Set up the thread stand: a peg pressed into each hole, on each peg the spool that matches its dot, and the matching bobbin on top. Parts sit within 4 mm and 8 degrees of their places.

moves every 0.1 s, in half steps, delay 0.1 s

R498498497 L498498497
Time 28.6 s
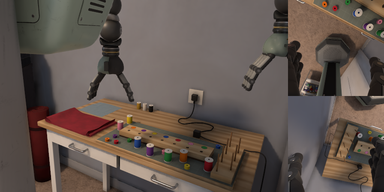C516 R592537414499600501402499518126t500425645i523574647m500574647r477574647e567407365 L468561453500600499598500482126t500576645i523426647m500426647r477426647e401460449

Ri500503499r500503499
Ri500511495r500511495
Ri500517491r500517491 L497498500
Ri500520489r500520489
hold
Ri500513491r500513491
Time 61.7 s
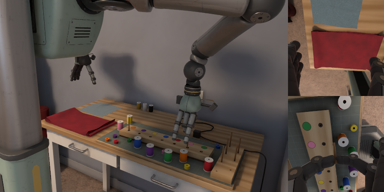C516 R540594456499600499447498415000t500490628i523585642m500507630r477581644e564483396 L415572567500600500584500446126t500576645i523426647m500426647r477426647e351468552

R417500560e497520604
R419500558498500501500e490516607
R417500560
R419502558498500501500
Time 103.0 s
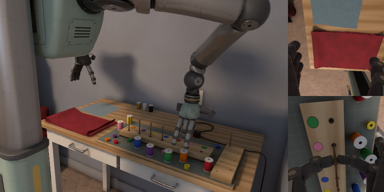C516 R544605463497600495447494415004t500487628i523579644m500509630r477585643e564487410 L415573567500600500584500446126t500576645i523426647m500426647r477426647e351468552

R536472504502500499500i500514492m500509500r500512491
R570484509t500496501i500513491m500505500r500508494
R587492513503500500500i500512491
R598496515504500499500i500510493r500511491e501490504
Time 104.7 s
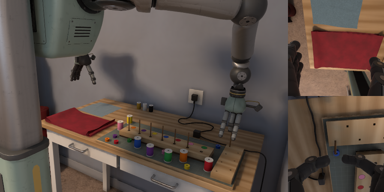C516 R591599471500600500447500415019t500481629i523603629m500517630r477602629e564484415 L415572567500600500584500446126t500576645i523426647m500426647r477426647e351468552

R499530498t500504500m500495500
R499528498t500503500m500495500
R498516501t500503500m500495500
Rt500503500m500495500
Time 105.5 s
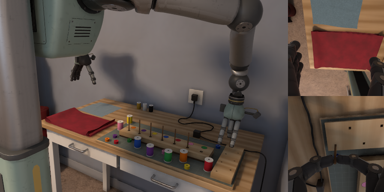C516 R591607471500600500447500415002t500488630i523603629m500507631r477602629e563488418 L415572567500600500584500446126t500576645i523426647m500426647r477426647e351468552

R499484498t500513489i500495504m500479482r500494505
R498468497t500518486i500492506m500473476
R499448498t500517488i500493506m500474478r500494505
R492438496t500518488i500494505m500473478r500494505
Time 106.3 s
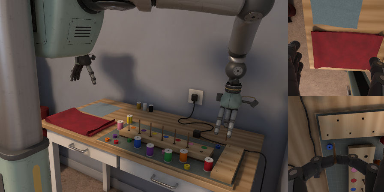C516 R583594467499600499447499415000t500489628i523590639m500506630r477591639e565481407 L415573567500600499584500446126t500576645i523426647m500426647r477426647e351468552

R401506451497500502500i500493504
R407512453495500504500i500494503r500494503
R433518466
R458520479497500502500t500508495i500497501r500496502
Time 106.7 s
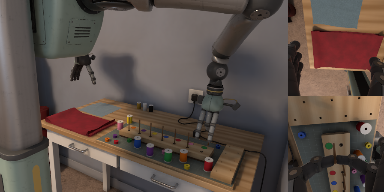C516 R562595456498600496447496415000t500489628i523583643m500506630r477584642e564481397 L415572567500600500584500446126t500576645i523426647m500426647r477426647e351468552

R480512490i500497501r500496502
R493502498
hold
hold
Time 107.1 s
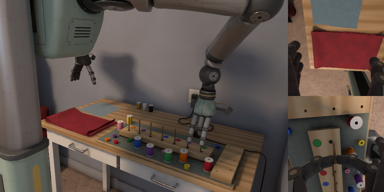C516 R556598454497600495447494415000t500489628i523579645m500506630r477579645e564482397 L415573567500600499584500446126t500576645i523426647m500426647r477426647e351468552

R505500503
R511500507
R508502507
R502506503
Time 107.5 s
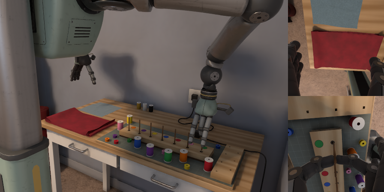C516 R558598455497600495447494415000t500489628i523578645m500506630r477579645e564483398 L415572567500600500584500446126t500576645i523426647m500426647r477426647e351468552

R498512501
R496514501
R496508501
hold
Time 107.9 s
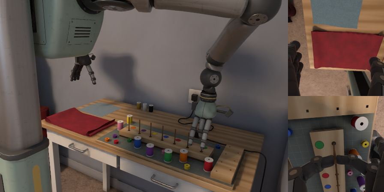C516 R557601455497600495447494415000t500489628i523578645m500506630r477579645e564484400 L415572567500600500584500446126t500576645i523426647m500426647r477426647e351468552

hold
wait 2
R499500498
R497502500
R497506500
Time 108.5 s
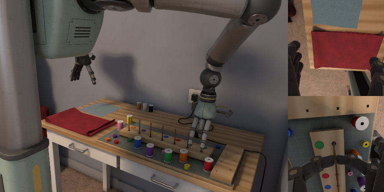C516 R557601455497600495447494415000t500489628i523578645m500506630r477579645e564484400 L415572567500600500584500446126t500576645i523426647m500426647r477426647e351468552

R497512500
R498518497
R499520496t500510494i500499500m500483488
R500518497m500482487e501502517
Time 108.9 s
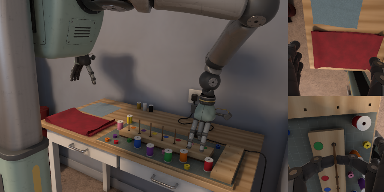C516 R557604456497600495447494415000t500489628i523578645m500506630r477579645e564485401 L415572567500600500584500446126t500576645i523426647m500426647r477426647e351468552

R499514496t500512492m500479484e501500514
Rt500514491m500477482e500504510
Rt500516490m500474479
Rt500517488m500472476
Rt500513491m500478483
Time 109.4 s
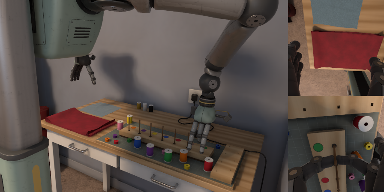C516 R557605456497600495447494415000t500489628i523577645m500506630r477579645e564485402 L415573567500600500584500446126t500576645i523426647m500426647r477426647e351468552

R498502497t500505497m500491495
R499500498t500499500m500499500
Rm500501500
Rt500499500
Rt500499500m500501500
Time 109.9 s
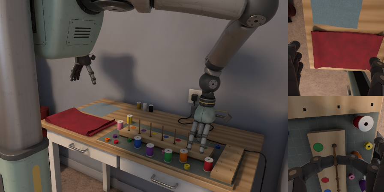C516 R557605456497600495447494415001t500488628i523577645m500507630r477579645e564485402 L415573567500600500584500446126t500576645i523426647m500426647r477426647e351468552

R499496498t500496500i500503499m500504500r500503499
R499482498t500491501i500510495m500509500r500510495
R498464497t500490500i500514493m500511500r500514492
R490442485t500494500i500514492m500507500r500512492
R486432473t500498500i500513492r500510493
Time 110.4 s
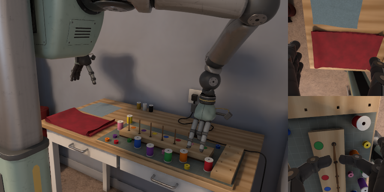C516 R557602456497600495447494415015t500482629i523585641m500514630r477586641e564483401 L415573567500600500584500446126t500576645i523426647m500426647r477426647e351468552

R490454480i500512491r500510492
R495484494i500509493r500509493
Rr500507494
hold
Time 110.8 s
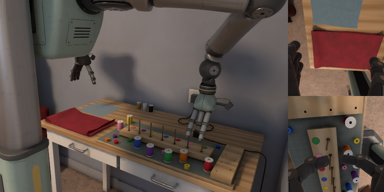C516 R555592452497600495447494415020t500480628i523600632m500518630r477598633e564480394 L415572567500600500584500446126t500576645i523426647m500426647r477426647e351468552

R499500498
Ri500501499
hold
R499498496
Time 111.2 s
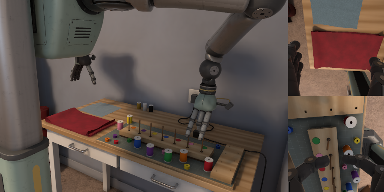C516 R555593452497600495447494415020t500480629i523602630m500518630r477602629e564480394 L415573567500600499584500446126t500576645i523426647m500426647r477426647e351468552

hold
hold
hold
Rt500499503i500499501m500502503r500499501
Rt500487512i500492506m500514512r500493506
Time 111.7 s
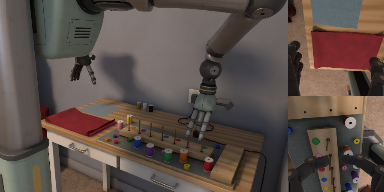C516 R555593452497600495447494415020t500480629i523602629m500518630r477602629e564480393 L415572567500600500584500446126t500576645i523426647m500426647r477426647e351468552

Rt500470518i500482513m500534518r500482513
Rt500455515i500476515m500544514r500475515
Rt500458507i500478512m500539506r500477512
Rt500468500m500524500r500486507
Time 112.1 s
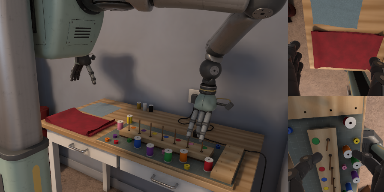C516 R555592452497600495447494415071t500457645i523588640m500546648r477588640e564480393 L415572567500600500584500446126t500576645i523426647m500426647r477426647e351468552

Rt500482497m500514498
Rm500508498
hold
Rt500502499i500496500m500497499r500496500
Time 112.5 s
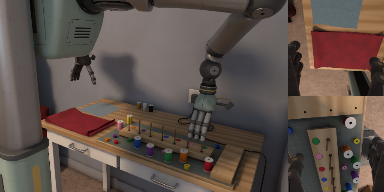C516 R555593452497600495447494415126t500426645i523574646m500572647r477575646e564480393 L415572567500600500584500446126t500576645i523426647m500426647r477426647e351468552

R499500496t500506500i500492500m500492500r500493500
R499500493t500510500i500490500m500489500r500490500
R500498490t500511500i500489500m500489500r500489500
R501498492t500509500i500489500m500489500r500489500
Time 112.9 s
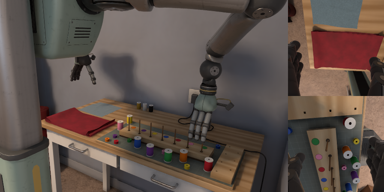C516 R556593451497600495447494415117t500431645i523567647m500566647r477567647e564480393 L415573567500600500584500446126t500576645i523426647m500426647r477426647e351468552

R501498492t500507500i500489500m500489500r500489500
R499498493t500506500i500489500m500489500r500489500
R499500493t500506500i500489500m500488500r500489500
R501500492t500507499i500488500m500488500r500489500
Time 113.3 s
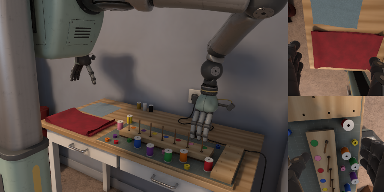C516 R556593450497600495447494415095t500440646i523554647m500553647r477554647e563480391 L415572567500600500584500446126t500576645i523426647m500426647r477426647e351468552

R501500489t500508499i500488500m500488500r500489500
R502502486t500509499i500488500m500488500r500489500
R502502483502500499500t500509500i500488500m500488500r500488500
R502502483t500510500i500488500m500489500r500488500
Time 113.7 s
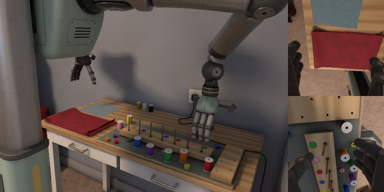C516 R557593447497600495447494415073t500448645i523540647m500539647r477542647e563480389 L415572567500600500584500446126t500576645i523426647m500426647r477426647e351468552

R504504482t500510500i500495500m500495500r500489500
R504504482t500510500i500495500m500495500r500495500
R504504482502500499500t500510500i500497500r500496500
R502504483t500511500
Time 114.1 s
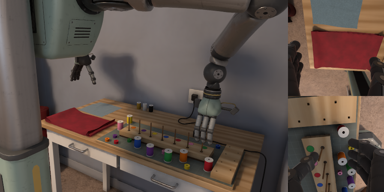C516 R558594444497600495447495415054t500458645i523531647m500530647r477530647e562481386 L415572567500600500584500446126t500576645i523426647m500426647r477426647e351468552

R502504483t500503499i500498499m500498499r500496499
R502506483t500514497i500491498m500492498r500492498
R502510486502500499500t500502500i500499500m500501500r500500499
R500512490t500504501m500502501
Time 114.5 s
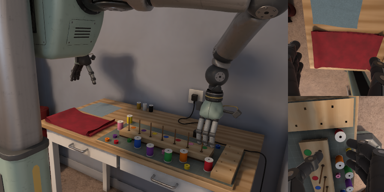C516 R559596440498600496447495415042t500467644i523527646m500526646r477526646e561481382 L415572567500600500584500446126t500576645i523426647m500426647r477426647e351468552

R501512492502500499500t500500501m500504501r500504501
R503512490502500499500
R500514490503500498500
R500514490
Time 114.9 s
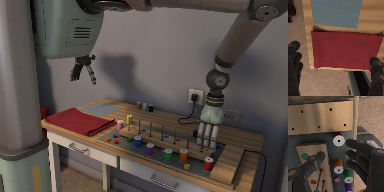C516 R559599438498600497447497415040t500470645i523527647m500528647r477528646e561482381 L415572567500600500584500446126t500576645i523426647m500426647r477426647e351468552

R500514490
R501512492502500499500
R499510493
R499508493
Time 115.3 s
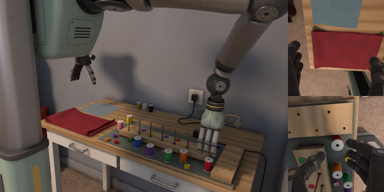C516 R560602436499600499447499415040t500470645i523527647m500528647r477528647e560482380 L415572567500600500584500446126t500576645i523426647m500426647r477426647e351468552

R499506496
R499504498502500499500
R498504501
R497504500
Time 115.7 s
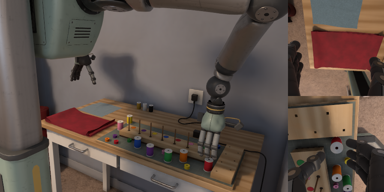C516 R560604436500600499447499415040t500470645i523527647m500528647r477528647e560483379 L415572567500600500584500446126t500576645i523426647m500426647r477426647e351468552

R499506498
R499506498
R499504498
R497502500502500499500
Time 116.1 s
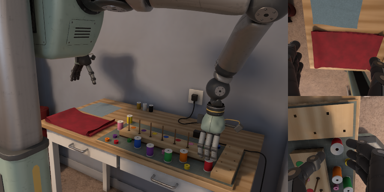C516 R560606436500600499447499415040t500470645i523527647m500528647r477528647e560483380 L415572567500600500584500446126t500576645i523426647m500426647r477426647e351468552

hold
R498500497
hold
R499498498
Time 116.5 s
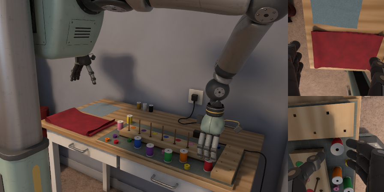C516 R560606436501600500447500415040t500470645i523527647m500528647r477528647e560483380 L415572567500600500584500446126t500576645i523426647m500426647r477426647e351468552

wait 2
R498496501
hold
R498498501
hold
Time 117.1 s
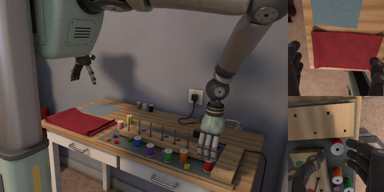C516 R560606436501600500447500415040t500470645i523527647m500528647r477528647e560483380 L415572567500600500584500446126t500576645i523426647m500426647r477426647e351468552

hold
R498512497t500501500i500498500m500498500r500498500
R498526494501500502500t500505500i500495500m500495500r500495500
R499530496t500508500i500491500m500491500r500491500
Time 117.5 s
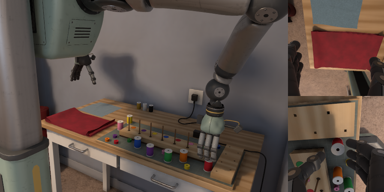C516 R560607436501600500447500415040t500470645i523527647m500528647r477528647e560484381 L415572567500600500584500446126t500576645i523426647m500426647r477426647e351468552

R499528498t500511500i500495500m500493500r500493500
R499516498t500505500i500495500m500495500r500495500
R499504498t500502500i500496500m500498500r500495500
Rt500501499i500499499m500497499r500499499
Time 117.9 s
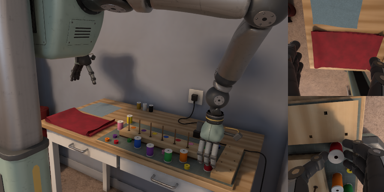C516 R560613435500600500447500415026t500478645i523520647m500521647r477520647e561486383 L415572567500600500584500446126t500576645i523426647m500426647r477426647e351468552

Rt500505498i500498499m500495498r500498499
Rt500506498i500498499
R497498500t500507498m500495499r500498500
R497492500i500498500
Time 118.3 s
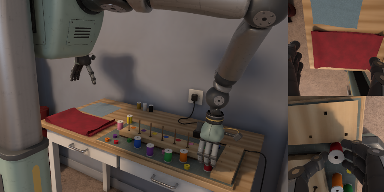C516 R560613435500600500447500415025t500478644i523518646m500521646r477518646e561486383 L415572567500600500584500446126t500576645i523426647m500426647r477426647e351468552

R497480500m500494499
R497460500498500501500i500498500m500492498r500499500
R494440505m500491498r500499500
R482424519
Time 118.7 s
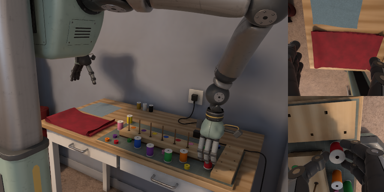C516 R560609435499600500447500415025t500480644i523516646m500522647r477516646e560484381 L415572567500600500584500446126t500576645i523426647m500426647r477426647e351468552

R468418530497500500500
R453426547
R441444561
R435466569497498502500
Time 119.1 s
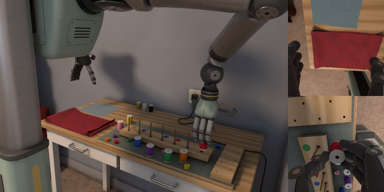C516 R553592442499600499447499415024t500480644i523515646m500522647r477516646e561481381 L415572567500600500584500446126t500576645i523426647m500426647r477426647e351468552

R430478573e519500602
R430490570497500502500e513498611
R433496567e507500609
R448498551e502502580
